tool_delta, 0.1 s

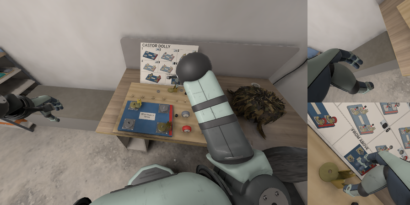R 170 512 571, 0 100 0, 14 0 99, 47, tips 13 9 105, 20 69 106, 5 69 105, -9 34 56. L -374 343 212, 0 100 0, 39 0 -92, 45, tips 12 -10 105, 19 -68 105, 5 -68 106, -8 -34 55. Base. Camera 593, 0 79 61, 100 0 0

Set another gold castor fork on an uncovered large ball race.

R502500512500499499498t500502500i500498500m500499500r501500500 L500500500500500500501t500501500i500500500m500499500r500500500 B500500500
